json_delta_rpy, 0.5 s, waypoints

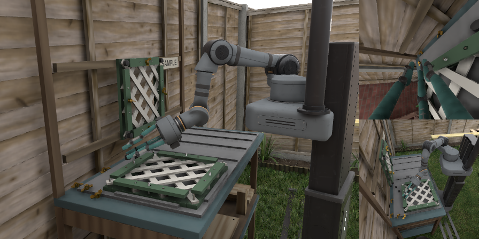R 520 355 114, 59 69 -43, 52 -73 -45, 27. Base. Camera -268 1095 476, 58 -78 -22, -80 -60 -1

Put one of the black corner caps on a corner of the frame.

{"arm": {"position": {"x": -13.3, "y": 100.1, "z": -7.6}, "rotation": {"roll": -1.7, "pitch": 1.5, "yaw": 2.4}, "grip": 0.17}}
